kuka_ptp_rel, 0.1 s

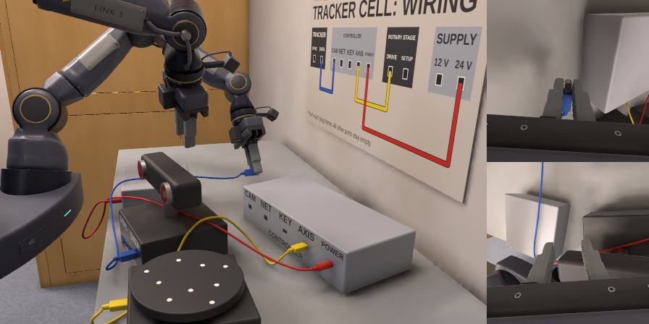R joints -29 35 -10 78 11 73 -17, 481 1 217, -12 37 -92, 54 -75 -38, 34. L joints 19 42 14 80 3 45 15, 604 208 80, 26 -47 -84, 41 -73 54, 11. Torso joints 523. Base. Camera 680 -778 415, -10 95 -30, 99 11 0

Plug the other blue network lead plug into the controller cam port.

R: PTP_REL {A1 1.59, A2 4.41, A3 1.27, A4 -4.11, A5 3.28, A6 -0.24, A7 1.15}
L: PTP_REL {A1 2.24, A2 0.35, A3 2.49, A4 0.69, A5 1.82, A6 0.62, A7 -3.75}
L: GRIP(0.0)
